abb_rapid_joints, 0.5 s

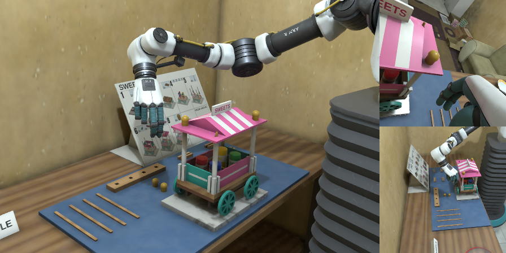R joints 20 55 81 88 -92 -67, 429 -472 224, 0 0 -100, 43 90 0, 36, tips 15 22 125, 24 72 126, 6 73 125, -10 41 66, -22 39 60. Torso joints 448. Base. Camera 1022 394 617, -60 -72 -34, -78 63 3
MoveAbsJ [20.5,55.3,80.8,87.9,-91.9,-67.2], vmax, fine, tool0;
g_MoveTo 35.8;
Set_thumb [15.1,21.7,124.6];
Set_index [24.0,72.5,125.8];
Set_middle [6.4,72.6,125.3];
Set_ring [-9.8,40.5,65.6];
Set_little [-21.6,38.9,59.6];
Set_torso [448.1];
Set_base [0.0,0.0,0.0];

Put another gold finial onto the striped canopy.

MoveAbsJ [1.3,61.0,81.6,95.8,-72.4,-71.0], vmax, fine, tool0;
g_MoveTo 35.7;
Set_index [23.9,72.5,125.8];
Set_middle [6.4,72.6,125.2];
Set_ring [-9.9,40.6,65.3];
Set_little [-21.4,38.9,59.7];
Set_base [0.1,0.0,0.0];
